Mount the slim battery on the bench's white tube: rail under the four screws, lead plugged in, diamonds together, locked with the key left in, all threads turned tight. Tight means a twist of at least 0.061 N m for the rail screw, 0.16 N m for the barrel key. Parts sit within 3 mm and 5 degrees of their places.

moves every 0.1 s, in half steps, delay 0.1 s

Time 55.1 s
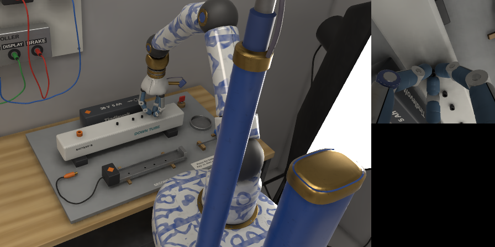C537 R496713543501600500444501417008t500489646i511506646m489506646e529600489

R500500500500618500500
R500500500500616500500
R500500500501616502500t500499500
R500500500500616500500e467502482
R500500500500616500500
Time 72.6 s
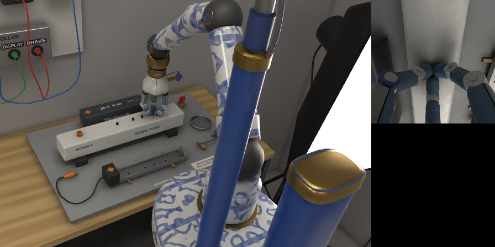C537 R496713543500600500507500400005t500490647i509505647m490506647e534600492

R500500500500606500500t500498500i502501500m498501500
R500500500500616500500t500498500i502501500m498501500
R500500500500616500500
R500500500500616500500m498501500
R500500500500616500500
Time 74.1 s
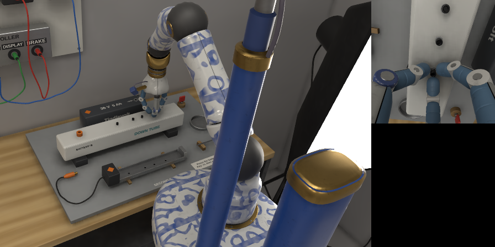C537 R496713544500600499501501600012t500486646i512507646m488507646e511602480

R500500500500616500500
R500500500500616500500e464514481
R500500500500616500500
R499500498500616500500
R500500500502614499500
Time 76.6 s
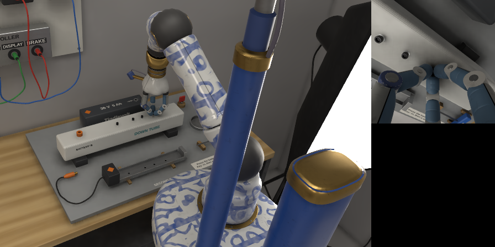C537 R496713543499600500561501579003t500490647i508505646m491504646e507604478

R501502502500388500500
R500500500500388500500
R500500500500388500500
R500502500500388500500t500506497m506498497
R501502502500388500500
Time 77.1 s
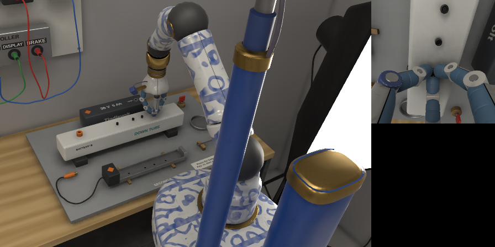C537 R496713543500600500460500591003t500490647i509505646m492504646e516601482

R501500502499390498500e523498512
R500500500499388498500
R500502500500388500500
R500502500500388500500
R500502500500388500500
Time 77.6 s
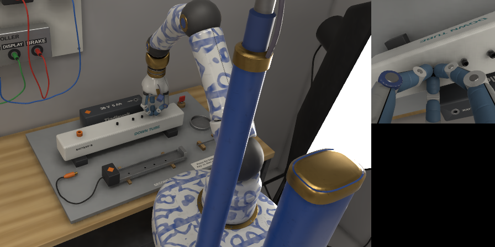C537 R496713544500600500400500508003t500491646i509505646m492505646e523600486

R500502500497388499500
R502502499499388498500e523500512
R502502499500388500500
R502500499500388500500
R502502499500388500500
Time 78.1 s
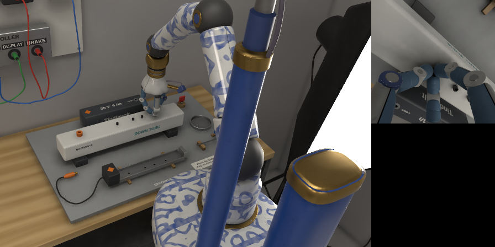C537 R496713544500600500445501416003t500491646i509505646m492505646e531600490

R502502499500406500500
R502500499499438498500
R500498500499466498500
R500494500498480501500
R502490499498488501500t500504498i495496497m506498497
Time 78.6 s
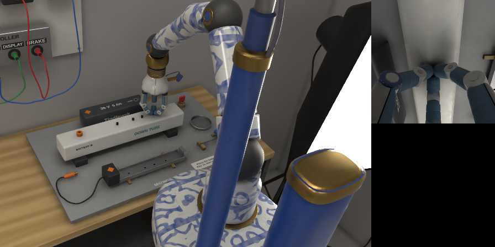C537 R496713544501600500506500400003t500491646i509505646m491506646e535600492

R502488499500496500500t500503498i496497498m505498498
R502488495500506500500
R505484484500518500500
R513486465500538500500i495498497
R520494445500560500500
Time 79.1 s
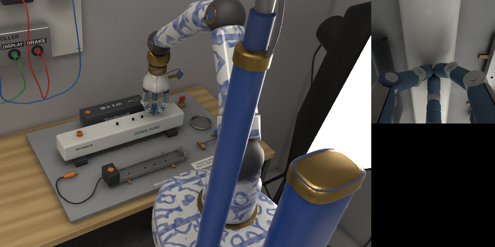C537 R497709541500600500500500400004t500491646i509504647m492506646e536596488

R525500434500574500500
R529504424500584500500t500504498i494497497m505496497
R530508422500584500500t500505498m506496497
R527514425500576500500i493497497
R526526435497560499500
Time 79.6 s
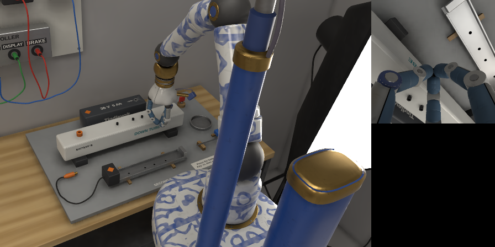C537 R504710524500600501439501421003t500491646i509505646m492505646e535589476

R522540444497538499500i493496496
R516548455500518500500e480506502
R514550463500506500500t500504498i494497497m505497497
R511542471t500503498i495498497
R508528482i496498498
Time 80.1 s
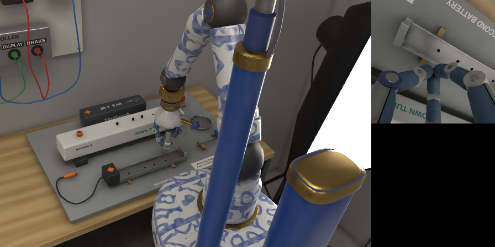C537 R509721509500600500417500445003t500491646i509505646m492505647e532589473

R504516491m504498498
hold
R500500500
hold
hold
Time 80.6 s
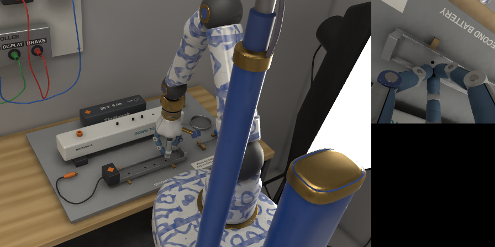C537 R510725506500600500417500445004t500491646i509505646m492505646e531590475

R500506500
R498514501500498500500
R497520504500496500500
R497522504498494501500
R498520501
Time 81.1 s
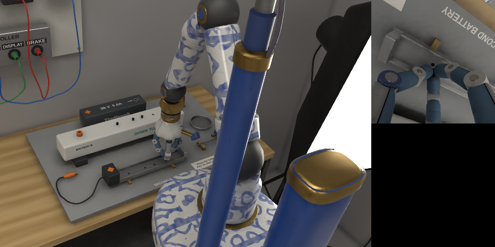C537 R510729507500600499418500442004t500491646i509505646m492505646e529592479

R500514500500498500500
R500508500
R500506500
hold
Rt500503499i495497497m504497497
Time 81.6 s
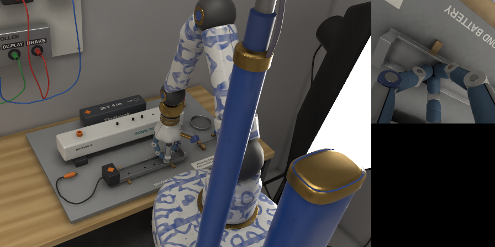C537 R510731507500600499419500441003t500491646i509505646m492506646e528594481

Rt500504499i494497497m505496497
Rt500505498
Ri494497497
R500498500
R500496500
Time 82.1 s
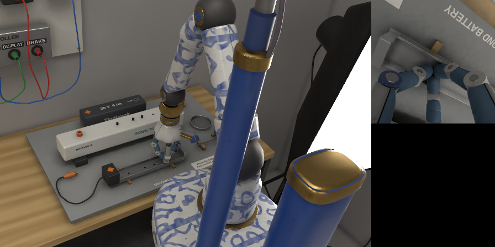C537 R510731507500600499419500441003t500491646i508505646m492505646e528594481

R502496499t500504498i495497497
R504498498i496498498m504498498
Rt500503498
R503502501
R500504500
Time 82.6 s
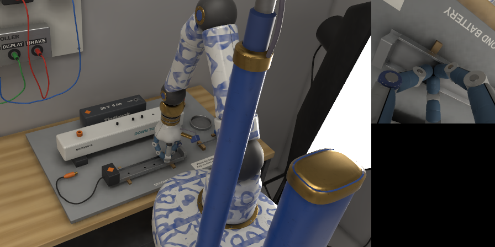C537 R510731507500600500419500441003t500491646i509505646m492505646e529594481

R500506500
hold
Rt500504499i496497498m504497498
Rt500505498i495496497m505496497
Rt500506498
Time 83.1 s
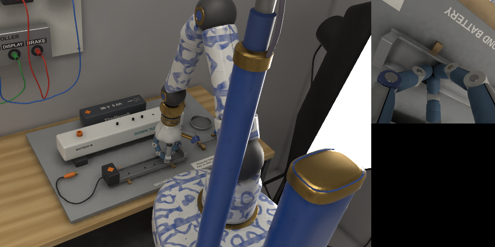C537 R510732507500600499419500441003t500490647i508505646m492505646e528594481

R500502500t500506497
R500500500
R500498500
R500496500t500504498i496497498
R498496501i496498498m504498498
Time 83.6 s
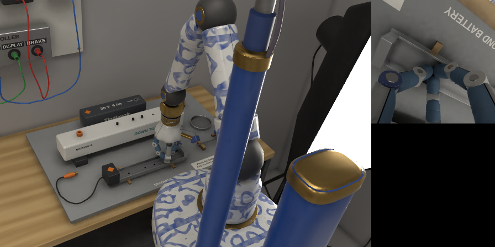C537 R510731507500600499419500441003t500491646i509504646m492505646e529594481

R496498502
R496500502
R498502501i496497498
R498504501
R498504501
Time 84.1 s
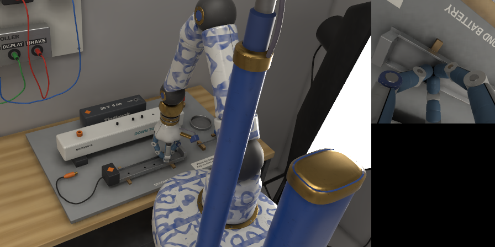C537 R509731507500600499419500441003t500491646i509505646m492505646e528594481

R500504500
Ri495497497m504496498
Rt500505498i494497497
Rt500506497m505496497
hold
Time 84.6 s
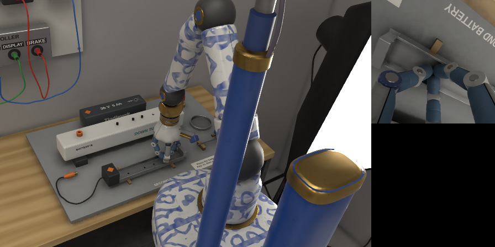C537 R509732507500600499419500441003t500490647i508504646m492505646e528594481

Rm505496497
R500500500
R500498500
R503496501t500505498i495497498m503496498
Rt500504498i496497498m503497498
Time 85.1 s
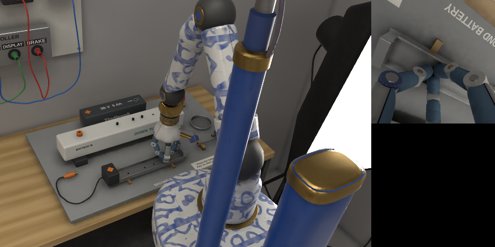C537 R510731507500600499419500441003t500491646i509505646m492505646e528594481

R503500501
R503504501
R500504500
R500504500
Rt500505497i495497497m504497498
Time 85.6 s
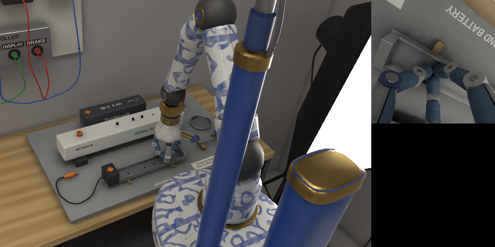C537 R510731507500600499419500441003t500490647i508504646m492505646e528594481

R500504500t500506497m505497498
hold
R500504500
Ri496496497m505496497
R500500500t500502499i497498498m504498497
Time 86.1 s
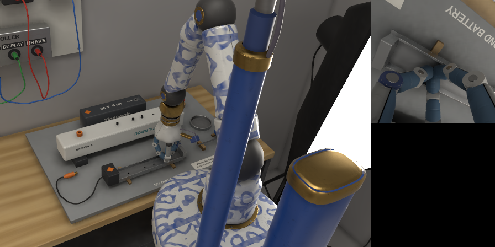C537 R510732507500600499419500441000t500494645i506503645m494503645e528594481

R500498500t500502499i496498498
R500498500m504498498
R499496498t500501500i498499500m502499499
R498498496t500502502i499499502m501499502
R498500496m502498501
R499502498t500503500i496498500m504498500
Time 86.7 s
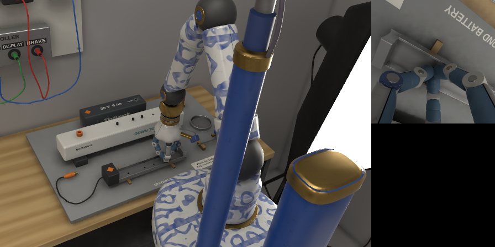C537 R510731507500600500419500441000t500493647i507504647m493504647e528594481

R499504498t500503498i496497497m504497497
Rt500506496i493495495m507496495
Ri493495495
R500500500i492495496m507496496
hold
Rt500507497
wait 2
R500498500
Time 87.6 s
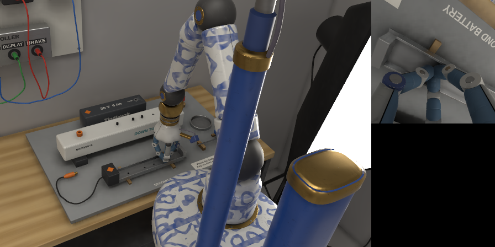C537 R509731507500600500419500441000t500494647i506504647m494504647e528594481

R500494500
R500492500i493495495
R500488500m507495496
R500482500t500503497i496497496m504497497
R500478500t500496499i502501499m497501499
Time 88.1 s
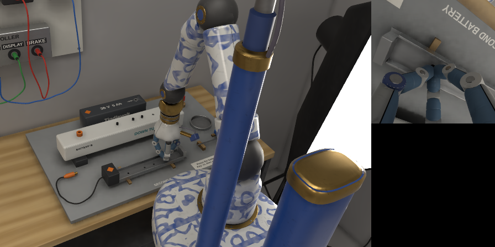C537 R509729507500600500419500441000t500494647i506504647m494504647e529593479

R500478500t500492500i506503500m493503500
R500482500t500492500i506504500
R500490500m495503501
Rt500498500
hold
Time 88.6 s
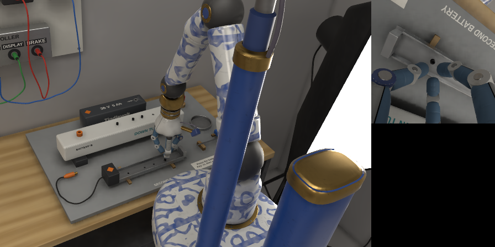C537 R509725507500600500419500441015t500484646i513508646m487508647e531590476

hold
R498496501500514500500
R496490505500530500500
R494482510500554500500
R492474514500578500500
R488470516500594500500
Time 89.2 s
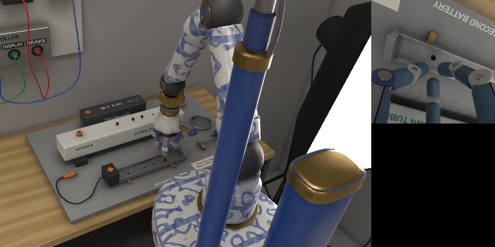C537 R509722508500600499407500462015t500484646i513508646m487508647e531589474

R488466516500604500500
R487466518500606500500
R486466517500606500500
R486466517500608500500
R487470518500608500500
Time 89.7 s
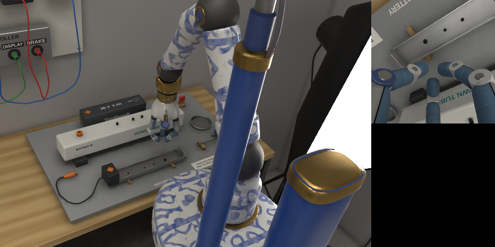C537 R505712513500600499422500563015t500484646i513508646m487508647e527587466

R487478521499608498500
R483484523499608498500
R481492527500608500500e461514496
R480500529502608499500
R478502530502608499500
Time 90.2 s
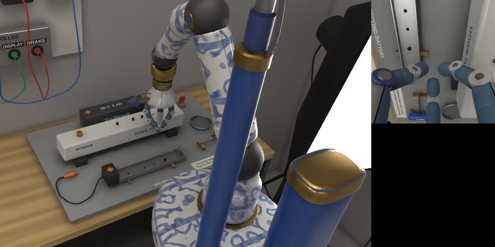C537 R500708519500600499515501599015t500484646i513508646m487508647e518590464

R478502530500608500500
R479502528501608502500
R479504528503608501500
R480504529502608499500
R478502530500608500500
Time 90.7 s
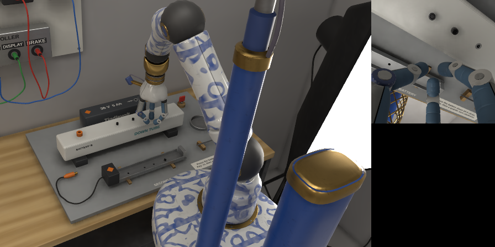C537 R494709527500600499593500538015t500484646i513508646m487508647e506597465

R478502530500608500500
R480502529502608499500
R481502527502600499500
R483502523501586502500
R486502517501564502500
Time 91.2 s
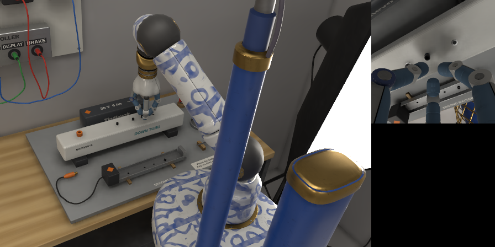C537 R488709535500600499583500444015t500484646i513508646m487508647e495606466

R491502509500540500500
R496500505500518500500
hold
hold
R502508499502500499500
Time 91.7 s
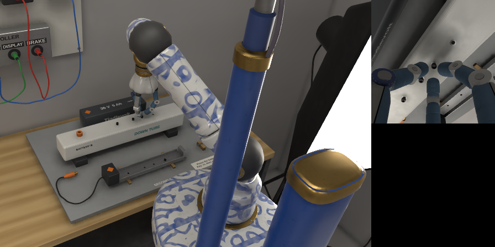C537 R487709537499600499565500424015t500484646i513508646m487508647e493609466

R504518500e490512499
R503518501
R500512500
R500508500
R500506500
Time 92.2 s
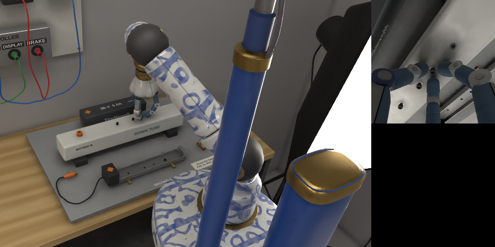C537 R487713537500600500565500424015t500484646i513508646m487508647e491611467

hold
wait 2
Rt500503500i498498500m502499500
Rt500505500i496497500m504497500
hold
Rt500505500i496498500m504498500
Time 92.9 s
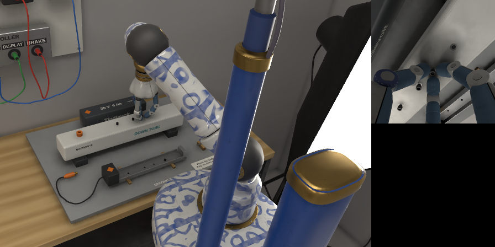C537 R487713537500600500565500424007t500488647i510506647m490506647e491611467

Rt500499500i496498500m504498500
Rt500499500i498499500m501500500
Rt500504498i496498497m504498497
Ri496498497m504498497
R500502500500492500500
R500502500500450500500m504497498
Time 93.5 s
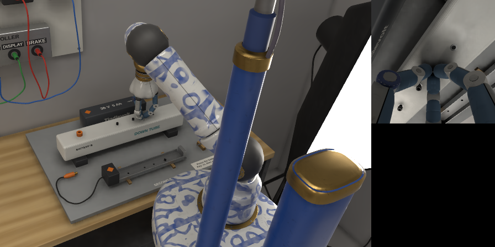C537 R487713537500600500567500426004t500490646i508505646m492505646e492611467

R502502499500406500500i496498498
R502500499500388500500
R499500498499384498500
R500502500499384498500
R500502500500384500500
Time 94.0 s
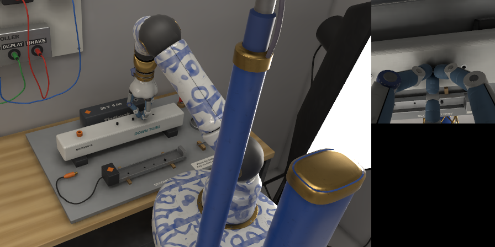C537 R487713537500600500599500517003t500490646i508505646m492504646e500605471

R502500499498384501500m504500498
R502500499498384501500
R500502500500384500500
R500500500500384500500i497496498e525490516
R500500500500384500500
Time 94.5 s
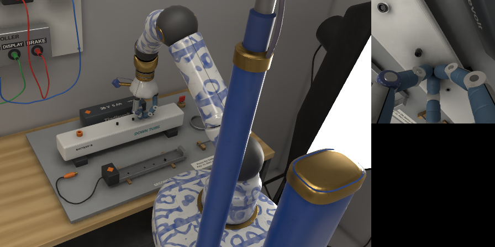C537 R487713537500600500529500596003t500490646i508506646m492505646e508601476

R500500500498384501500
R500500500498384501500m504499498
R500500500500384500500i496497498
R500500500500386500500
R500500500500384500500
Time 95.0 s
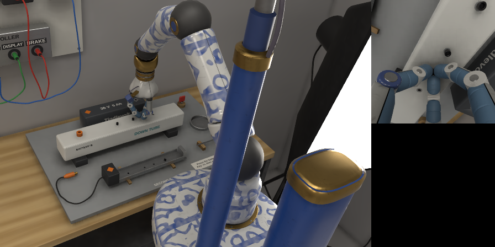C537 R487713537500600499428500569003t500491646i508505646m492506646e516600482

R500500500500384500500
R502500499500384500500
R499502498500386500500
R500502500500386500500e519502514
R502500499500384500500
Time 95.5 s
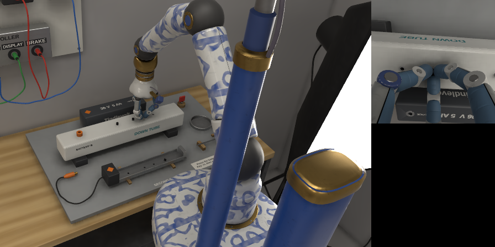C537 R487713537500600500406500466003t500490646i508505646m492506646e523599486

R499500498500384500500
R500500500499384498500
R500500500499386498500
R500502500500386500500
R502502499498392501500t500502499i497499499m503499499
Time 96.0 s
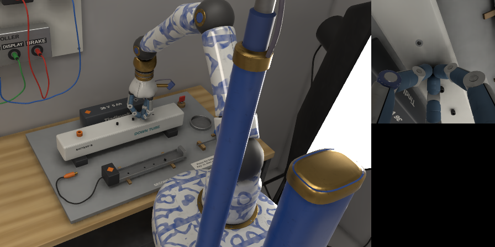C537 R487713537501600500488500401003t500490646i508505646m492506646e531600491

R500500500498432501500t500501500i499499500m501500500
R500500500500484500500t500499500i501500500m499500500
R499500498500546500500i501500500m499501500
R500500500500594500500t500498500i502501500m498501500
R500500500500614500500
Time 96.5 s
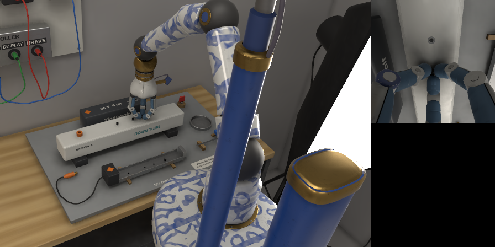C537 R487713537501600499493499400006t500488647i509505646m491506646e532601492

R500500500500616500500m499500500
R500500500502616499500t500499500
R500500500502616499500m501500500
R500500500500616500500e468498479
R500500500500616500500
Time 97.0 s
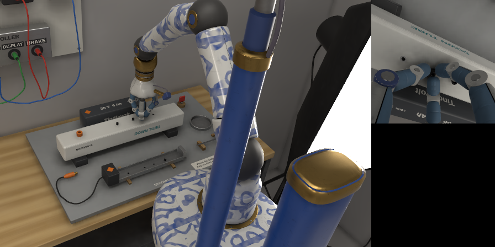C537 R487713537500600499408500462008t500487646i510506646m490507646e525599487

R500498500500616500500t500499500
R502498499500616500500
R502500499500616500500
R500500500500616500500
R500500500500616500500t500501500
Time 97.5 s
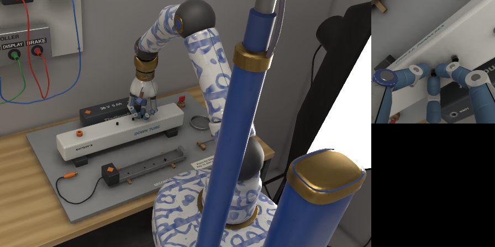C537 R487713537500600499432500574009t500486646i510506646m490507646e516600481

R500500500500616500500
R500500500500614500500
R500500500500616500500
R500500500500616500500t500499500i501500500m499500500
R500500500500614500500e465510478
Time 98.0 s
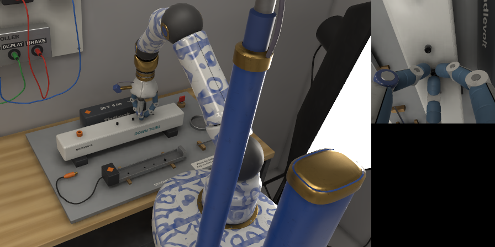C537 R487713537499600499536501593009t500487646i511506647m490507646e508601476

R500500500500614500500
R500500500502616499500m499500500
R502498499502616499500m499500500
R500500500500614500500i501501500
R500500500500616500500
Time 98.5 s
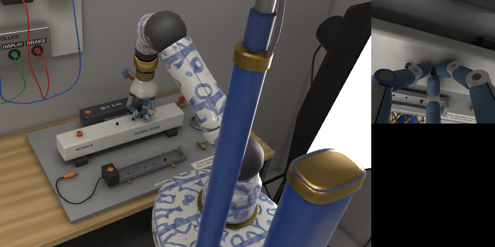C537 R487713537499600500600501510011t500486646i511507647m489507646e499605471

R500500500500616500500t500502500i498499500m501499500
R500500500500614500500t500505500i496498500m503498500
R500500500500608500500i496497500
R500500500500566500500t500505500i496497500m504498500
R502500499500522500500t500499500i499500500m504498501
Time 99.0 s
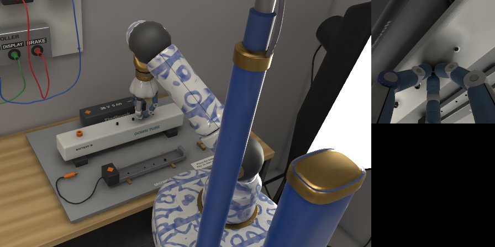C537 R487713537500600500566500425005t500490647i510505648m491506647e492610467

Rt500503498i495498497m503498498
Rt500505497i494497496m504497497
R500502500500492500500m503497497
R500502500500450500500i496498498e507496505
R500502500500406500500m503498498
